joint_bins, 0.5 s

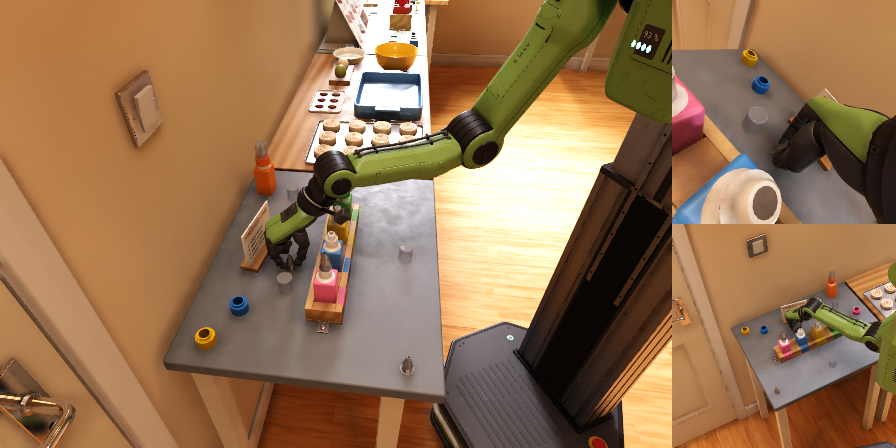R joints 23 6 70 -56 10, 618 -226 16, 0 0 -100, 98 -19 0, 8, tips 15 29 125, 16 59 126, 7 43 74, -10 40 66. Torso joints 803. Base. Camera 738 396 657, -26 -71 -65, -93 36 -2

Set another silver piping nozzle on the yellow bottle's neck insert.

128 128 128 128 128 0 130 138 124 130 118 123 128 128 125 128 128 126 128 128 128 128
